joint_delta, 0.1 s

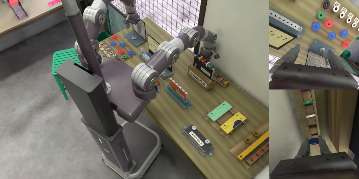R joints 8 80 2 49 -1 46 -81, 608 -269 73, 3 -1 -100, -96 29 -3, 32. L joints 9 48 9 83 0 40 -9, 527 265 188, 0 0 -100, 0 100 0, 94. Torso joints 815. Base. Camera -425 -610 1239, 41 42 -81, 60 -79 -11

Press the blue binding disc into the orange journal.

R500484503514500499501468 L500499500501500499500500 B500500500
